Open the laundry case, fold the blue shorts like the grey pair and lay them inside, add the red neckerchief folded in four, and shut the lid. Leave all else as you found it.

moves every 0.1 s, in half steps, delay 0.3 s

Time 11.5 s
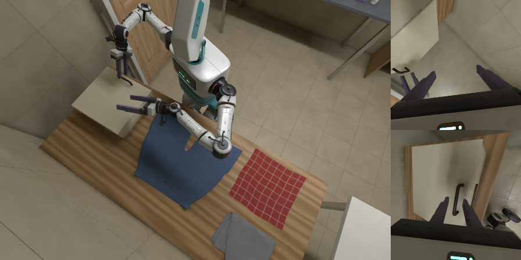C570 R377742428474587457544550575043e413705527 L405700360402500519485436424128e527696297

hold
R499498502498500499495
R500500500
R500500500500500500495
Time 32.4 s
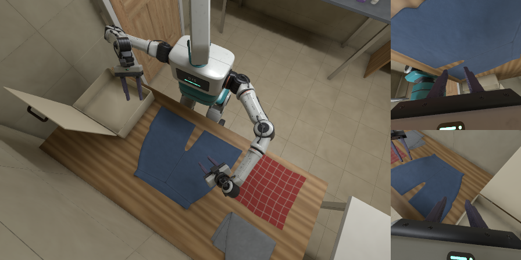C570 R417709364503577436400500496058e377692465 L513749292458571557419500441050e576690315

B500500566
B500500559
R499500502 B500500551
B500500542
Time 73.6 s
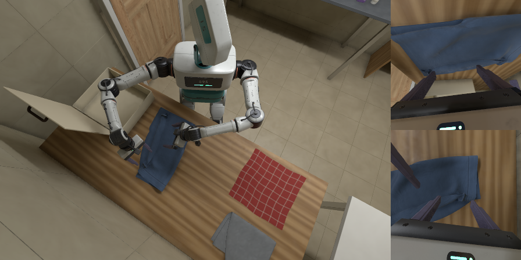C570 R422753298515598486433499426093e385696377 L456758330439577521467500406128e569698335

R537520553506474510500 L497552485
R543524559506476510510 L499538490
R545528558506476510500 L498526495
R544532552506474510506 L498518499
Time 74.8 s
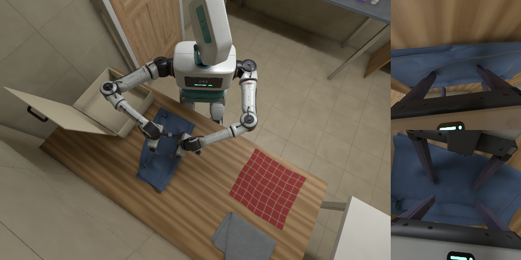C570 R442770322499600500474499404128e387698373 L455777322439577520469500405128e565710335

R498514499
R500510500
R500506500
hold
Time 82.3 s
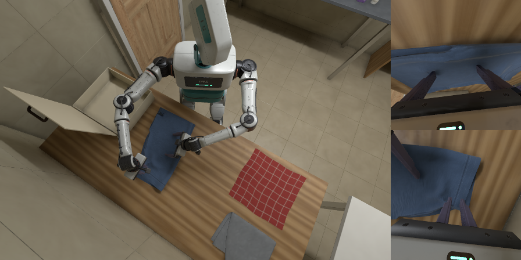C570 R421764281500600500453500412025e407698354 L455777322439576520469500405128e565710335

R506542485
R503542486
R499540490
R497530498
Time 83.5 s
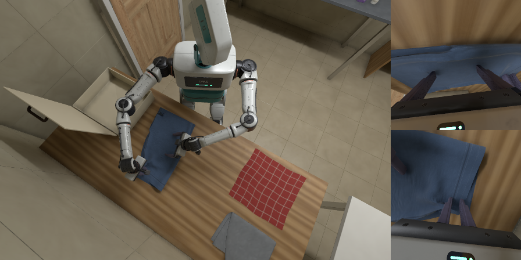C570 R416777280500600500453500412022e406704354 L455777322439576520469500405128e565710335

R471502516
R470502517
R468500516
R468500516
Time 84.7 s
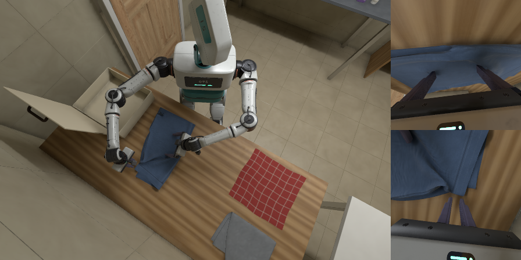C570 R400772291500600500453500412022e393702366 L455777322439576520469500405128e565710335

R500502500
hold
R500500500500500500503 L503500499500500500497
R500500504 L504482497
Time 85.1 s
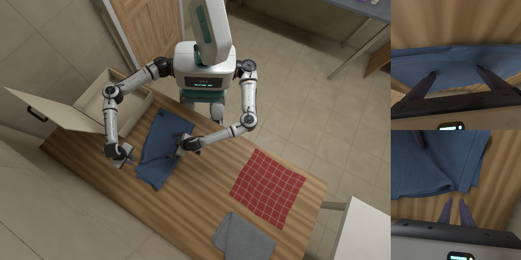C570 R402765294500600500453500412022e390699369 L455777322439576520469500405128e565710335

R500498512500498500508 L507460495500500500493
R501498519e487492518 L509450496497504501500
R502496524499498497516 L509458496493510501500
R503496531500496496500 L507472495488518500500
R503496539500494496509 L506484494485526503500
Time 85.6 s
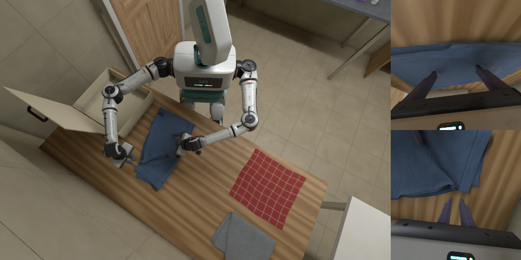C570 R402765296500600500454500411022e389699370 L456773322439576520469500405121e567708335

R505498540499494497500 L505490496484528505500
R507498541499494497509 L506492497485528503496
R507498541499494497500 L506490497483528502500
R508498539498494495508 L504492497482528504495
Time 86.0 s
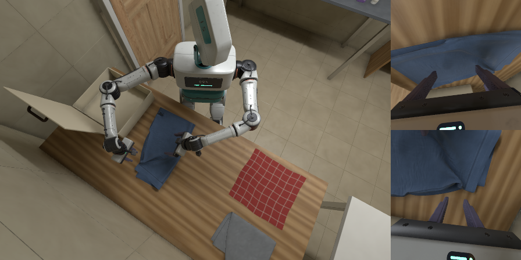C570 R402764302502600499456500410047e385698376 L458766321440577522457492410121e567706335

R511498538498494495500 L504494497482528504500
R511500538500494496509 L504494497485526503500
R509500537499494497500 L505494498485526503500
R512500536499494497509 L505494498482528504497
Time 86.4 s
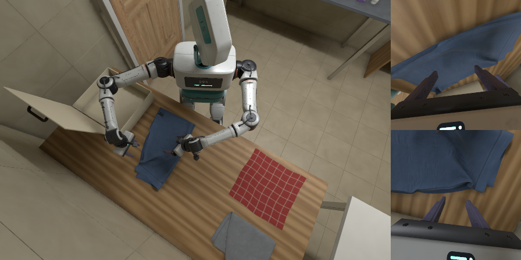C570 R404763311504600498460500408064e380699385 L459764320443579524439480423116e566706335

R513498535500494496500 L505494496482528504500
R514500533500494496508 L505496496482528504500
R514500533500494496500 L504498497483528502500
R516500532500494496500 L503496499485526503500
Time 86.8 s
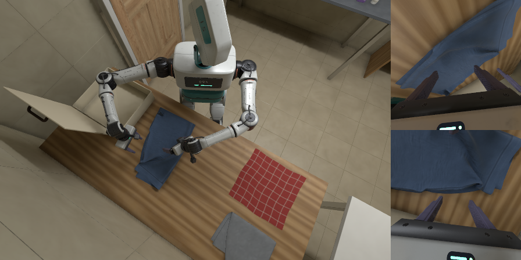C570 R407763319507600497465499406082e377701392 L460763319446580526426469441113e564706335

R516504532500494496500e492498526 L501496498484526505500
R519508531498494495500 L504498497482528504496
R520512530499494493500 L504498497483528502500
R520518530499494493500 L504498497483528502495
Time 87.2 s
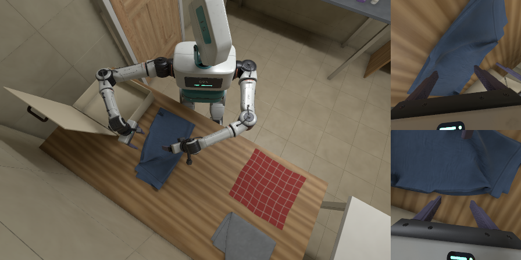C570 R410763326510599497469500405090e375702398 L461762319449582526416461462113e562706335

R521520528499494493500 L504498497482528504500
R520520525498494492500 L504498497484526505500
R518518521 L504498497485526503500
R514518520500496496500 L502500497483528502497
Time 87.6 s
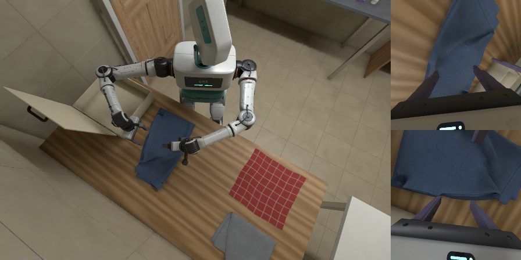C570 R415766333515599496474500404090e373703405 L462761318453585525412455489108e560705335

R511514513 L502500497482528504500
R508508509499498497500 L502500497484528505500
L505500496485528503500
L505500496485524503500
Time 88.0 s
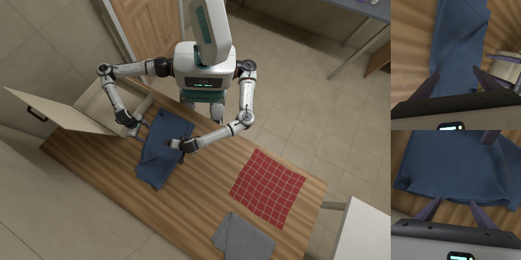C570 R418770338519598496477500403090e372704408 L462761318456586524413452511105e559705335

L501500498490514501500
L500500500496506500500
hold
hold
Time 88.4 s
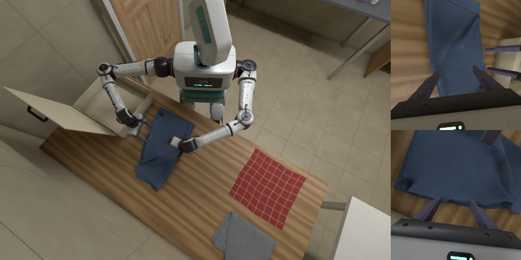C570 R419771339520598495477500403090e372705409 L463761317458588522419453534105e558704335

L501500498495510502497
L504500497486522504500
L505502496484528505500
L505502496486530504500
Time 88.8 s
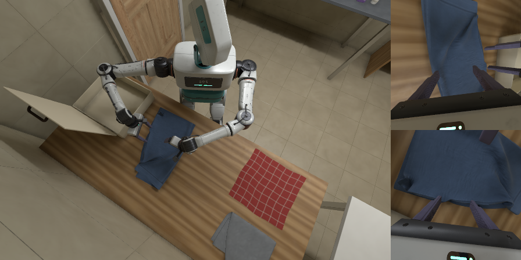C570 R419771339520598496477500403090e372705409 L463761317459588522420453537105e558704335

L502502497489530503500
L502502497489530503500
L505502496488530505500
L505502496486530504496
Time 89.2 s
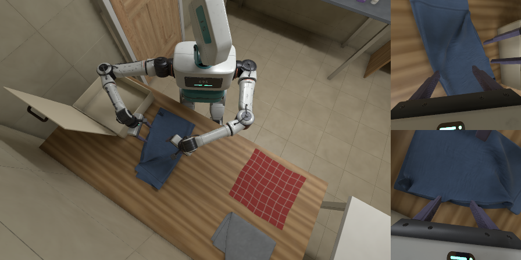C570 R419771339520598496477500403090e372705409 L464761316460589521432456559102e557704336

L505504496486530504500
L503504495488530505500
L505504496488530505500
L505506496489530503500
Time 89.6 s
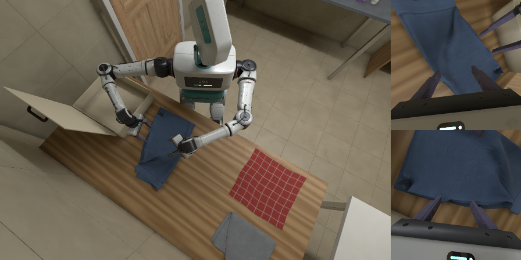C570 R419771339520598496477500403090e372705409 L465762315462590521446460574098e557705336

L504506497487530502500
L502506497486530504497
L503508495488530505500
L504508493489530503500
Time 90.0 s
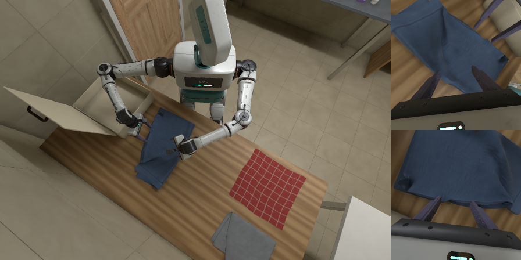C570 R419771339520598496477500403090e372705409 L466763314465591522469467589098e555706336

L503508495489530503500
L503508495488530505500
L503508495486530504500
L504508493486528504500
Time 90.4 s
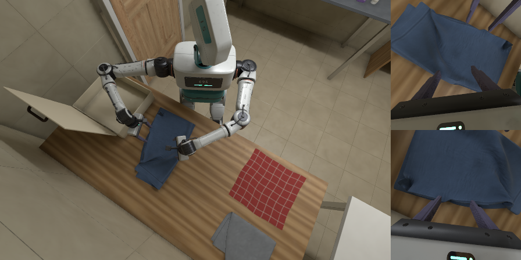C570 R419771339520598496477500403090e372705409 L466764313466592521489474596095e554706336

L503510495488530505500
L505510496488530505496
L503510495487530502500
L504510493487530502500
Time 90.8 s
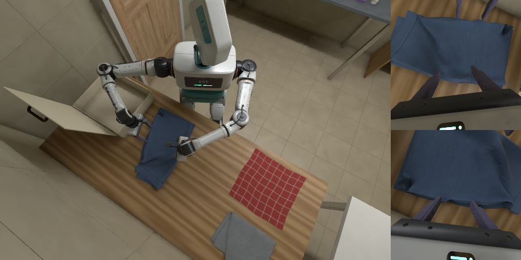C570 R419771339520598496477500403090e372705409 L467766312468593520512483598095e553707336

L503510495489528503500
L503510495491526504500
L503508495491520504500
L502506497494514503500
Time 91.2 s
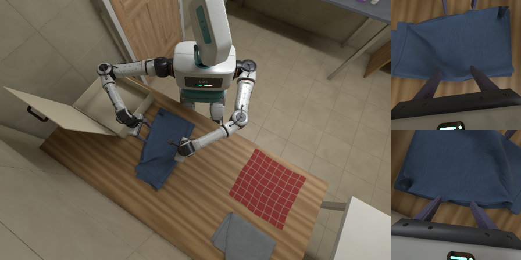C570 R419771339520598496477500403090e372705409 L468768311470594518537494593091e552708337

L501504498497508501500
hold
hold
hold
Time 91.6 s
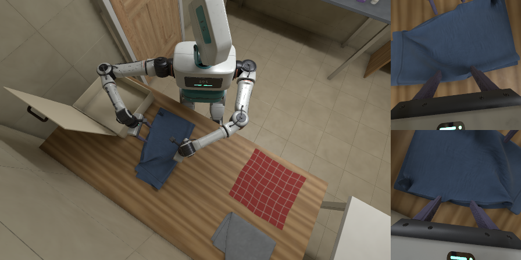C570 R419771339520598496477500403090e372705409 L468770310470594517549500587091e553709336

R497510501 L501508498
R497520501 L500518500
R497524501 L500524500
R500522500 L500524500
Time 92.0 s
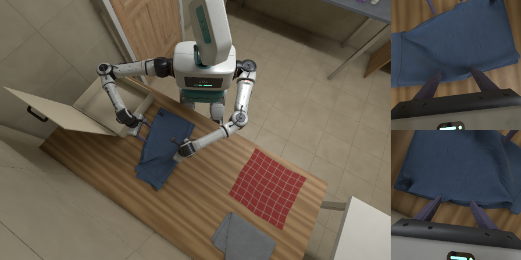C570 R419771339520598495477500403090e372705409 L468770310470594518550500586091e552709337

R500520500 L500522500
R500518500 L500518500
R498514499 L500514500498500499497
R498512499 L501512498498500499509
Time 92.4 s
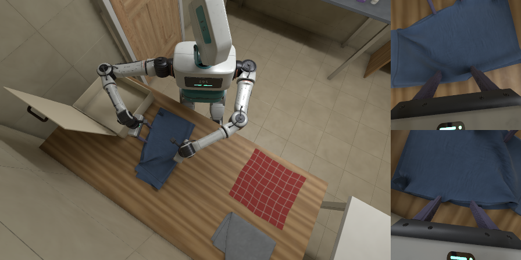C570 R419776339520598496477500403090e372706409 L468775310471594518550499587091e552712337

R500510500 L501512498500500500500
R500508500 L503510499
R500508500
hold
